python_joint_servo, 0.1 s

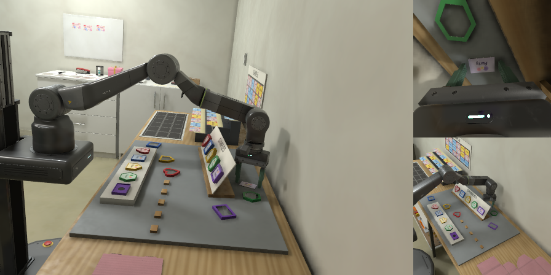R joints 4 75 29 0 76 -71, 798 -118 28, 1 0 -100, -92 39 0, 71. Torso joints 442. Base. Camera 597 -1148 487, 3 96 -29, 99 0 10
arm.servo_j([0.072, 1.302, 0.499, 0.004, 1.331, -1.242])
arm.gripper.move(0.071)
torso.move(0.442)
base.move(0.000, 0.000, 0.000)

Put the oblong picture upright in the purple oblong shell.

arm.servo_j([0.072, 1.307, 0.497, 0.004, 1.329, -1.241])
